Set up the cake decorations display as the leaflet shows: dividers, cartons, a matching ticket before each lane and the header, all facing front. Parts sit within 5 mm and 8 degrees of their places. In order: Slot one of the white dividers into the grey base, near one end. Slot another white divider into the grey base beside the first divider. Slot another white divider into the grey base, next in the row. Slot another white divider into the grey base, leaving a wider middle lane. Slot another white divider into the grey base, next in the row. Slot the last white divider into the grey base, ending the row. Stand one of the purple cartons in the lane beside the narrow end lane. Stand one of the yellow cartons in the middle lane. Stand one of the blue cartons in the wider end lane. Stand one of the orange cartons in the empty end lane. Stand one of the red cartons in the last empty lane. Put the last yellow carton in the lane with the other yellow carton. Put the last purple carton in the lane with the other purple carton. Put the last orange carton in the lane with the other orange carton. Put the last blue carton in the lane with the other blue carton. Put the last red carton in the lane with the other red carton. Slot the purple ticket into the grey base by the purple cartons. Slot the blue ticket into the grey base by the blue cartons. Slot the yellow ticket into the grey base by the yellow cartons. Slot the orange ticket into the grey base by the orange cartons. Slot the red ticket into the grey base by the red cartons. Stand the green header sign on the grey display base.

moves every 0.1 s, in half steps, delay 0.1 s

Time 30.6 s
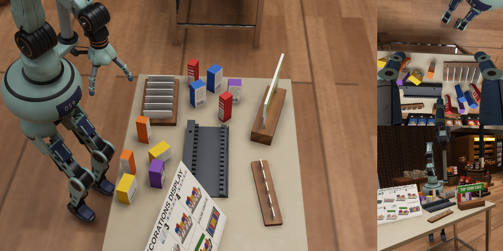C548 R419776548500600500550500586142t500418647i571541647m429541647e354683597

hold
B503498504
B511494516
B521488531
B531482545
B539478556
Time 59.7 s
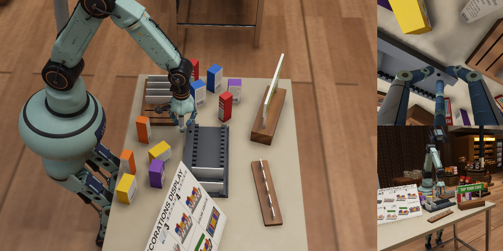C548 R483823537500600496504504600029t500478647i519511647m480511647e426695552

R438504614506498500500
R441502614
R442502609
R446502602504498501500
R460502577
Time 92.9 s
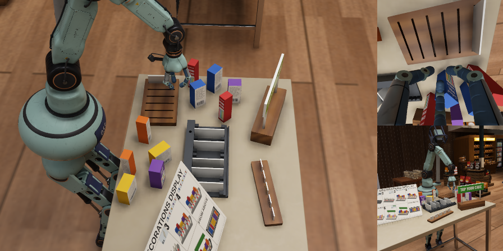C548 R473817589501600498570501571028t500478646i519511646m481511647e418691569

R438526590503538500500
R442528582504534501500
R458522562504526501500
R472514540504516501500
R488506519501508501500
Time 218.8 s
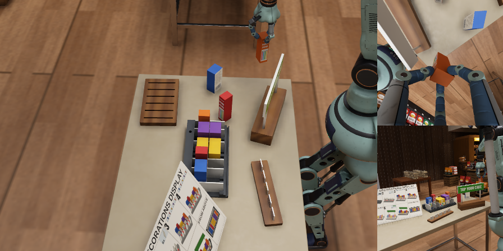C548 R557777602500600501461500592032t500478646i521513646m479513646e630685565

R432498396497454500500
R442502388497456500500
R450502385497456503500
R453502382497454503500
R453502382497454500500
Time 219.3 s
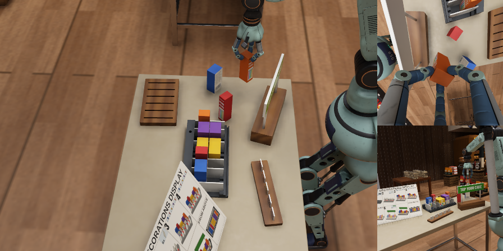C548 R541777571500600500426500567032t500478646i521513646m479513646e623687563

R454502384497456500500
R454504384497456500500
R460516397496456502500
R469536415496456502500
R479566446497456500500
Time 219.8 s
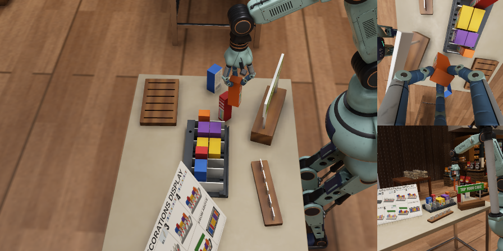C548 R531779545501600499406501534032t500478646i521513646m479513646e614690558

R489586474497460500500
R495576493499470501500
R500554500499480501500
R503526500499490501500
hold
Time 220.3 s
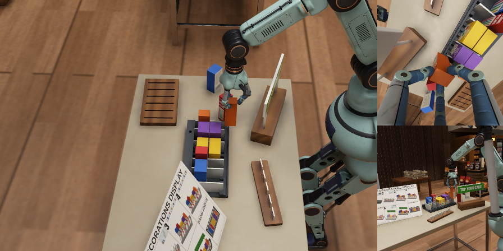C548 R528797539501600499400501506032t500478646i521513646m479513646e605695555

R501500501
hold
hold
hold
R489502501
R476502503
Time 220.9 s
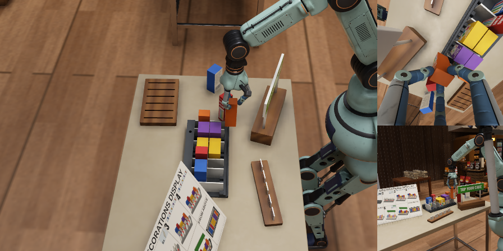C548 R528797539500600499400500506032t500478646i521513646m479513646e604695555

R463504505
R456504504
R462504503500502500500
R473502503
R485500502
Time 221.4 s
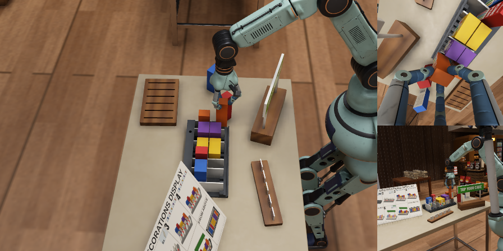C548 R519798540501600499400501506032t500478646i521513646m479513646e597700554

hold
hold
hold
R499502499500500503500
R496506499
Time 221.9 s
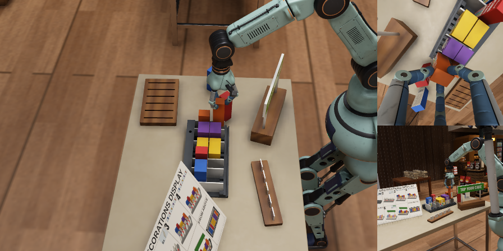C548 R517798540500600499400500507032t500478646i521513646m479513646e596700554

R494512500
R494518500
R497516500
R500512500
R500506500
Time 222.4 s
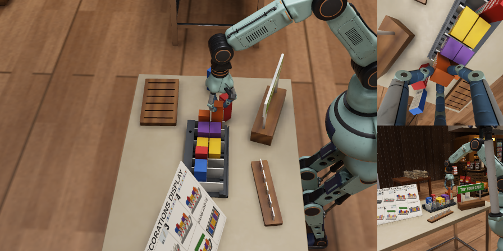C548 R516802540500600499400500507032t500478646i521513646m479513646e594702554

hold
hold
R497508500500498500500
R496518502
R493528502
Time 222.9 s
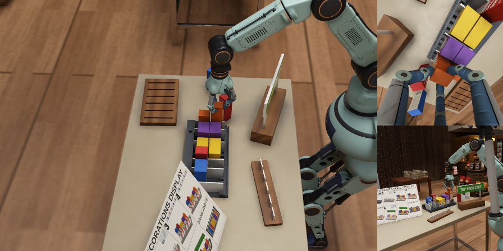C548 R516804541500600499400500506032t500478646i521513646m479513646e593703554

R494532500501500501500
R496532499
R499530499
R500526500
R501522501
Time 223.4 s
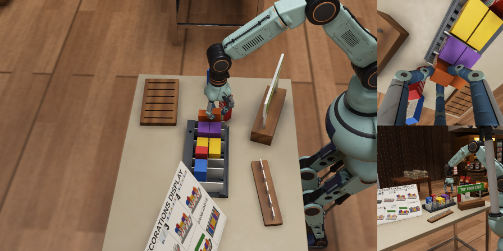C548 R515812541499600499400499506032t500478646i521513646m479513646e590705553

R501516501
R500510500
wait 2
R501504499t500501499i492498497m508498497
Rt500499500i499500500m501500500
Rt500498500i502501500m498501500
Rt500496500i504502500m497502500
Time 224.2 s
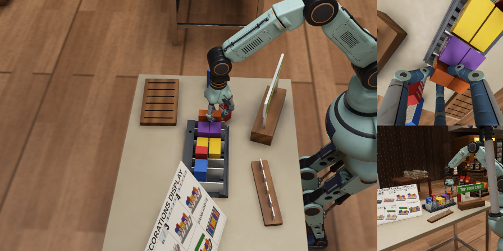C548 R515814541499600499400499506034t500477645i522513646m478513647e589706553

R500502500t500496500m497502500
Rm498502500
Rt500498500
Rt500498501
Rt500498501i501500500m499500500
Rt500498501
hold
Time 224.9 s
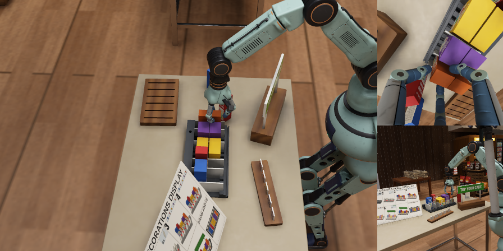C548 R515815541499600499400499506044t500471647i526515646m474515647e589706553

Rt500499500
hold
R500496500
R500488500
R500474503t500488500i510506500m490506500
R500460508499506499500t500485500i513508500m487508500
R499458531496522499500
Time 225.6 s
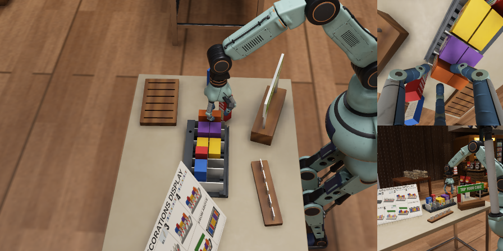C548 R515809541499600499400499508060t500461647i533519647m467519647e591705554

R496466564491544498500
R495480592488564495500
R495492614488578492500
R495498622487584491500
R495500625487586488500
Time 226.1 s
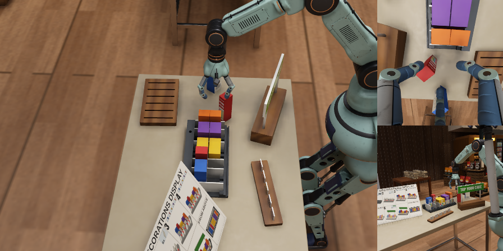C548 R514804567500599488423508564074t500455646i539523646m461523647e592704566

R495506622486586485500
R495516622486586482500
R495526616488582481500
R496536609489578479500
R496536588492564482500
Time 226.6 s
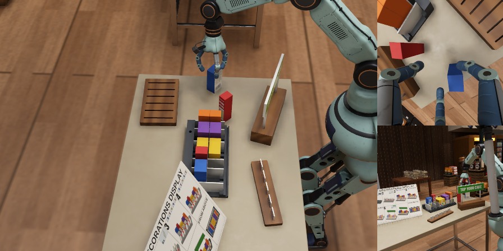C548 R513809599502596474494526596074t500455646i539523646m461523647e585714584

R498528562496546486500
R499516534498526493500
R501506511500510497500
hold
hold
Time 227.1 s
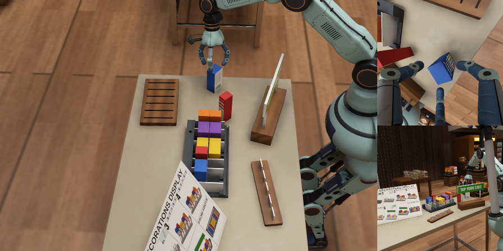C548 R513813608503596471519528594074t500455646i539523646m461523647e582719590

hold
R501508501500496500500
R500516503500494500500
R500528503
R501534501499498501500
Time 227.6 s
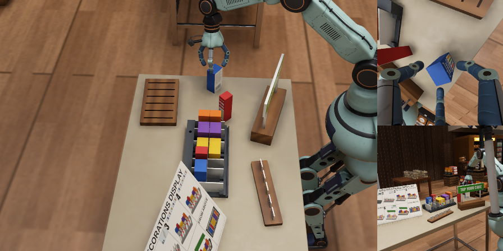C548 R513816608503596471516528595074t500455646i539523646m461523647e582720590

R503530500
R500518500
R500508500
hold
hold
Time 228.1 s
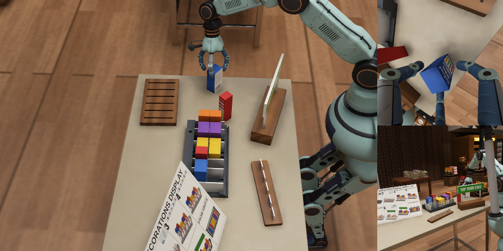C548 R513821608503596471515529595074t500455646i539523646m461523647e580722591

Rt500505500i496497500m504497500
hold
Rt500505500m504497500
Rt500505500i496498500m505498500
Rt500505500i496498500m505498500
Rt500505500i496498500m505498500
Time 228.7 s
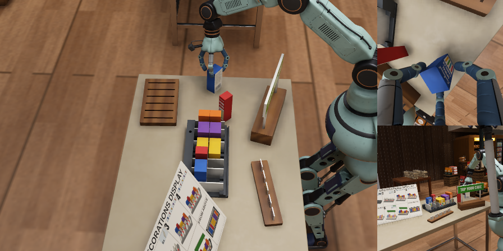C548 R513821608503596471515529595064t500461647i535520646m465520647e580722591

Rt500499500i496498500m500499500
Ri496498500
Ri496498500
Ri496498500
Ri496498500
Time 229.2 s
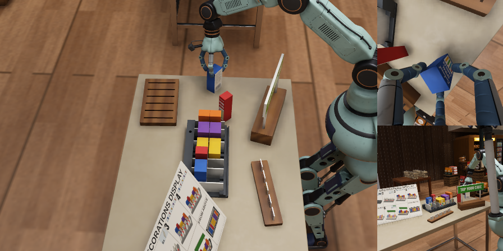C548 R513821608503596471515529595059t500460647i529517646m466520647e580722591

Ri496498500
Ri496498500
Ri496498500
Ri496498500
Ri496497500
